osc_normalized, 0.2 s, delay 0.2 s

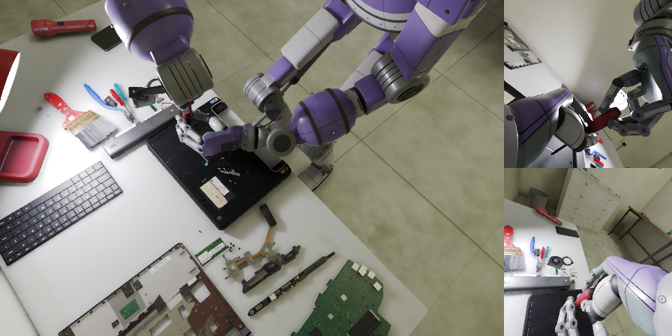R 421 -79 156, 3 2 -100, -59 -81 -4, 12, tips 14 35 122, 23 62 124, 2 60 124, -10 42 56. L 425 -82 107, 21 -98 -2, -98 -21 -5, 11, tips 16 -30 124, 21 -58 127, 4 -55 125, -9 -35 99. Base. Camera 655 340 788, -35 -30 -89, -76 65 8

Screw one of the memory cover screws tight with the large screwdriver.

[0.004, -0.001, -0.004, 0.000, 0.014, -0.359, 1.00, 0.000, 0.000, 0.000, 0.000, 0.000, 0.000, 0.000, 0.000, 0.000, 0.000, 0.000, 0.000, 0.000, 0.000, 0.000, 0.000, 0.000, 0.000, 0.79, 0.000, 0.000, 0.000, 0.001, 0.009, 0.001, 0.000, 0.000, 0.000, 0.000, 0.000, 0.000, 0.000, 0.000, 0.000]
